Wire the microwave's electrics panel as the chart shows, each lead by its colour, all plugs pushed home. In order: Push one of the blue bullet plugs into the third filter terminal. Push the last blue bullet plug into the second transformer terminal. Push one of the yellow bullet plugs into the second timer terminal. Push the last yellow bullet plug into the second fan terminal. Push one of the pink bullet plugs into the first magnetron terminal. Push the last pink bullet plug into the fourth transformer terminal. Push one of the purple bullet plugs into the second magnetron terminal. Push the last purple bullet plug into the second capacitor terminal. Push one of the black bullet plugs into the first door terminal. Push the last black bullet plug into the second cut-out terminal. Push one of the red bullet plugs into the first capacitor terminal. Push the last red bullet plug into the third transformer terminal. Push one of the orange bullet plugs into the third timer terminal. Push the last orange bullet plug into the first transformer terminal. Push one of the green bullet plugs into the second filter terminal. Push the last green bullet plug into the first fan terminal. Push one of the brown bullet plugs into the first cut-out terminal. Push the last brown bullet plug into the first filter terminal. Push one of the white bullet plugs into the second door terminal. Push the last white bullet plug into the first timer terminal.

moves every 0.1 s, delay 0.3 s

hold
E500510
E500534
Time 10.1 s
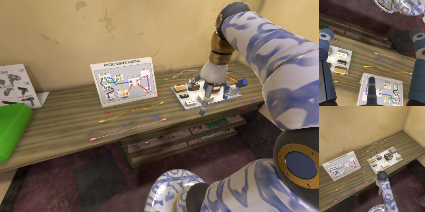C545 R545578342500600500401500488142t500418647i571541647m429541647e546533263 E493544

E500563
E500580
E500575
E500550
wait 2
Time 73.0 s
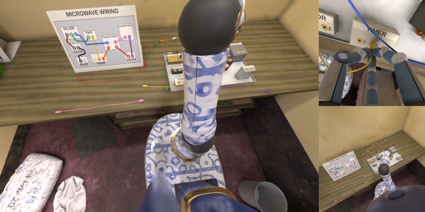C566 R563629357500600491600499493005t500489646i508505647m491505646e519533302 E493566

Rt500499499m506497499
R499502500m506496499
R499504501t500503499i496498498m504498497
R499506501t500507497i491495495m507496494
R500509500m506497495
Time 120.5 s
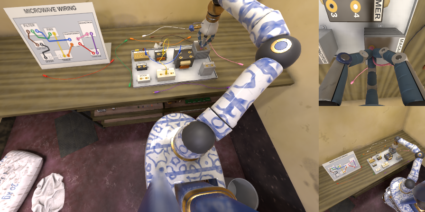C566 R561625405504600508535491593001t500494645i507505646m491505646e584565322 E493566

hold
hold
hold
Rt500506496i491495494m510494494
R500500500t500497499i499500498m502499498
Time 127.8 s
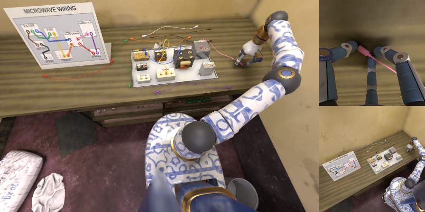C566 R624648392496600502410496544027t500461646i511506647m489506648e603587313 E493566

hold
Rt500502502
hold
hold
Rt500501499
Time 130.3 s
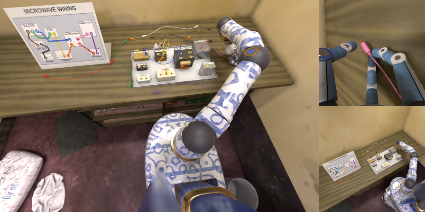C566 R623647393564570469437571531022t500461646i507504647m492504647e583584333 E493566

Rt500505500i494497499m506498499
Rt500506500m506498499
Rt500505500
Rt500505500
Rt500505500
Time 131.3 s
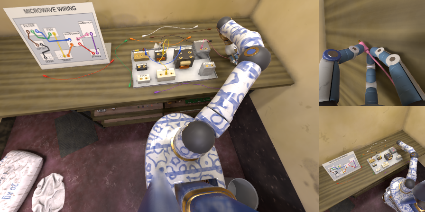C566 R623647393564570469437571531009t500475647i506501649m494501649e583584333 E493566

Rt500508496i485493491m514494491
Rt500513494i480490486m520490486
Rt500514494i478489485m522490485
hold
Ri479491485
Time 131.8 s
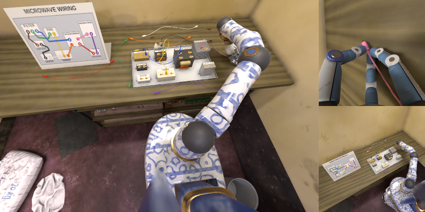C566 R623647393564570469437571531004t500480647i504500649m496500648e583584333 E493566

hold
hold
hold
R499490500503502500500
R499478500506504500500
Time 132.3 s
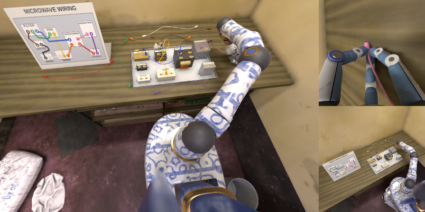C566 R623647393564570469437571531002t500482646i504499648m496499648e583584333 E493566

R497464499509507501500
R492454499512510501500
R480450500516513501500
R467451501518515502500
R458456502518517502500
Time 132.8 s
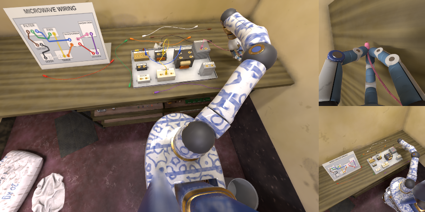C566 R622637393561574471439567542002t500482646i505499648m496498648e583579331 E493566

R455461502518518503500
R452463502518518504500
R451464501518519504500e479473492
R448468502518520505500e477475493
R446472502518522506500e481480493
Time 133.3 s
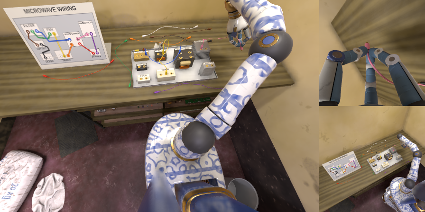C566 R603613394551584481455545577002t500482646i504499648m496498648e579564325 E493566

R444479502518523507500
R443485502518524508500
R441491502517524509500
R441496502517525510500
R444505503516527510500
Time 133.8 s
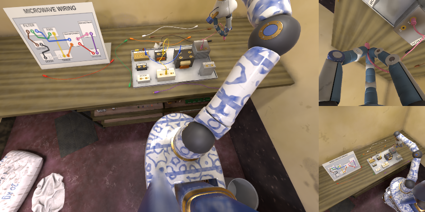C566 R575599395538592493487513598002t500482646i505499648m496498648e569552321 E493566

R452515502515527511500
R469531502513525510500
R486541501510521509500
R496538500507515507500
R499528500504510505500
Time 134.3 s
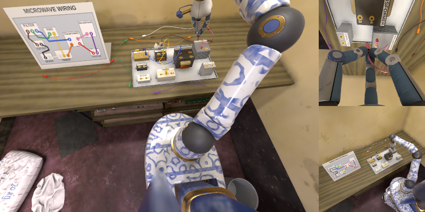C566 R547601397523597507533485593002t500482646i504499648m496498648e564547318 E493566

R500514499502505503500
R500505500
hold
R500500500500500500500
Ri479491486
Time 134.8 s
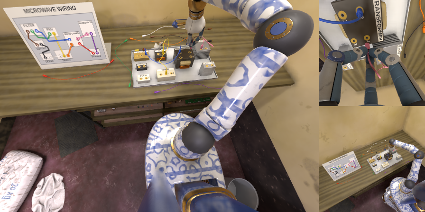C566 R544616397517598512553481583002t500482646i504499648m495498648e568547315 E493566

hold
R500502501499500502500
R499504502497500504500
hold
hold
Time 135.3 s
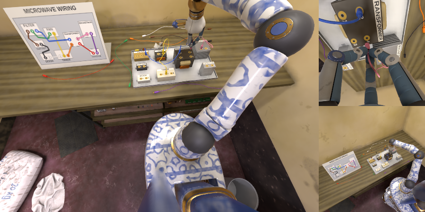C566 R544616397516598512553481583002t500482646i504499648m496498648e568547315 E493566

R500499500
hold
R500501501
R499503500
R498505500501500500500
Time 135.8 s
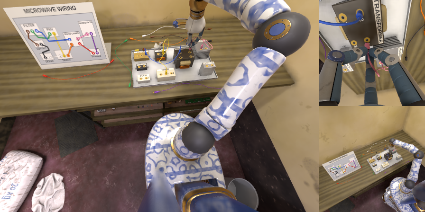C566 R544617397513599509554485583002t500482646i504499648m495498648e569549317 E493566

R499505500
R501504500
R503503500
R502502500
R501502500
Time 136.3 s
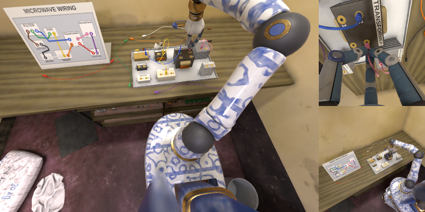C566 R543619397513599510553484583002t500482646i504499648m496498648e569549317 E493566

R501502500
R501503500
R500503500
hold
hold
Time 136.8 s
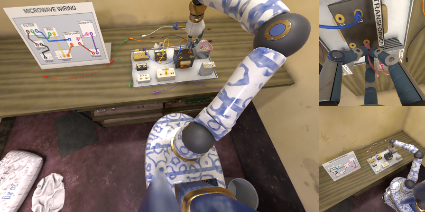C566 R544620397513599510554484583002t500482646i504499648m496498648e570549317 E493566

hold
R498502497499500501500i482492487m519493487
R497503496498500502500t500508498i491498493m509499493
R497500496497500504500t500507500i502504497m498505497
R498497498496500505500t500506501i507506499m495507499
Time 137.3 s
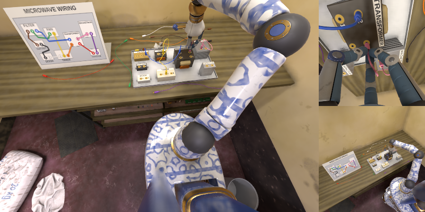C566 R544621397513599510554484583002t500483646i504499648m495498648e570550317 E493566

R499497499497500504500
Rt500504500m496503501
hold
Rt500501500m499500500
Rt500499500
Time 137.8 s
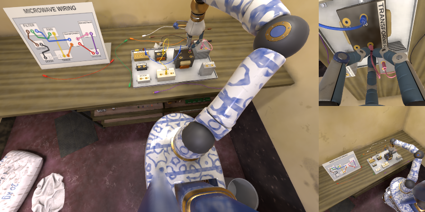C566 R543620396507600505554492584006t500488647i509506646m491505646e571551318 E493566

hold
hold
hold
hold
hold
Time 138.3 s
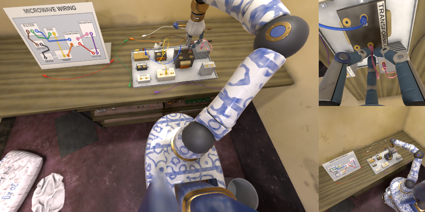C566 R543620396507600505554492584007t500489647i510506646m490506646e571551318 E493566

hold
hold
hold
hold
hold
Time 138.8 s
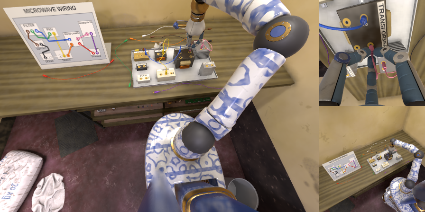C566 R543620396507600505554492584007t500489647i510506646m490506646e571551318 E493566

hold
hold
hold
hold
hold
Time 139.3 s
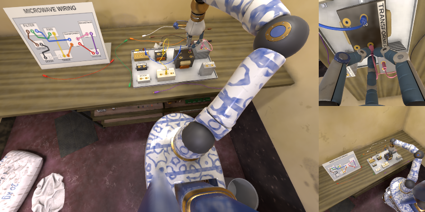C566 R543620396507600505554492584007t500489647i510506646m490506646e571551318 E493566

hold
hold
hold
Rt500501500
R500502499t500505500i496497500m504498500
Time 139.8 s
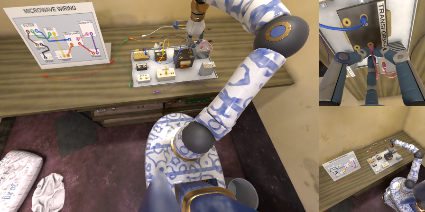C566 R543620396507600505554492584007t500489647i510506646m490506646e571551318 E493566

R500504499t500505500
Rt500501500i496497500m502499500
Rt500505498i495497497m506497497
Rt500509496i490494494m510494494
Ri489494494m511494494
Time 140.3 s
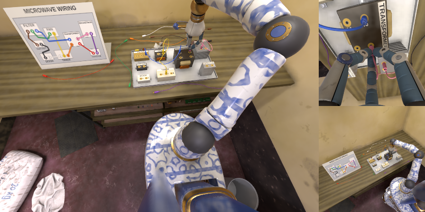C566 R543621396507600505554492583004t500492647i509505648m491505647e571551318 E493566

Rt500509495i489493493m512494493
Rt500510495i488493493m513493493
R500503500i487492492m514492492
R500505500
R500507500
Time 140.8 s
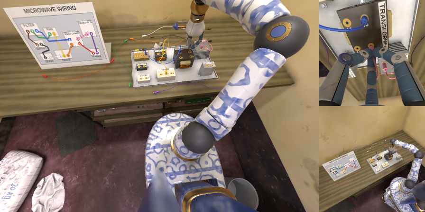C566 R543621396507600505554492583001t500493647i508505647m492505647e571551318 E493566

R500509500
R500511501
R501511501t500509495i488493493m512494493
Rt500505497i492495496m508496496
hold
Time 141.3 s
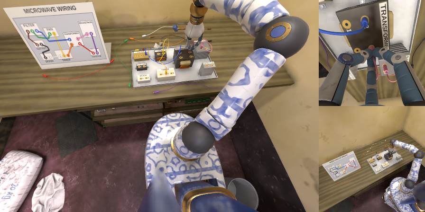C566 R543623396507600505554492583001t500494647i508505647m492504647e572552319 E493566

R501506502
R501502501
R500501501
hold
Rt500507497i491495495m510496495
